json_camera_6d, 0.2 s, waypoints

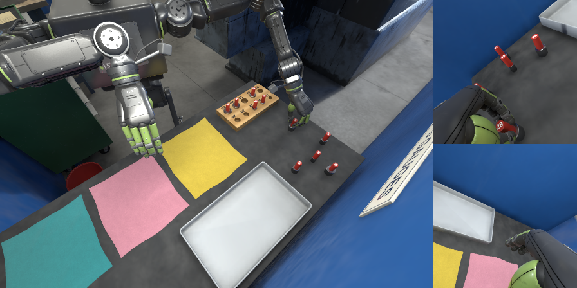R -166 -28 543, 1 56 83, 34 78 -53, 96, tips 15 -12 123, 21 106 124, 4 106 125, -13 107 122, -28 104 102. L 319 -89 849, 1 57 82, -64 -63 44, 8, tips 15 -35 125, 24 -56 125, 6 -60 126, -9 -40 61, -21 -40 55. Base. Camera 705, -1 -56 -83
{"right": {"position": [-0.166, -0.028, 0.543], "rotation": [0.942, -0.284, 0.179, 0.336, 0.779, -0.529], "gripper": 0.096, "thumb": [0.015, -0.012, 0.123], "index": [0.021, 0.106, 0.124], "middle": [0.004, 0.106, 0.125], "ring": [-0.013, 0.107, 0.122], "little": [-0.028, 0.104, 0.102]}, "left": {"position": [0.319, -0.089, 0.849], "rotation": [-0.766, 0.534, -0.358, -0.643, -0.626, 0.442], "gripper": 0.008, "thumb": [0.015, -0.035, 0.125], "index": [0.024, -0.056, 0.125], "middle": [0.006, -0.060, 0.126], "ring": [-0.009, -0.040, 0.061], "little": [-0.021, -0.040, 0.055]}, "base": [0.000, 0.000, 0.000]}

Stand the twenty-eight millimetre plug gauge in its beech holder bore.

{"right": {"position": [-0.166, -0.028, 0.543], "rotation": [0.942, -0.284, 0.180, 0.336, 0.779, -0.529], "gripper": 0.096, "thumb": [0.015, -0.012, 0.123], "index": [0.021, 0.106, 0.124], "middle": [0.004, 0.106, 0.125], "ring": [-0.013, 0.107, 0.122], "little": [-0.028, 0.104, 0.102]}, "left": {"position": [0.319, -0.089, 0.849], "rotation": [-0.766, 0.534, -0.359, -0.643, -0.626, 0.442], "gripper": 0.000, "thumb": [0.016, -0.051, 0.119], "index": [0.022, -0.050, 0.123], "middle": [0.005, -0.051, 0.122], "ring": [-0.009, -0.040, 0.059], "little": [-0.021, -0.040, 0.054]}, "base": [0.000, 0.000, 0.000]}
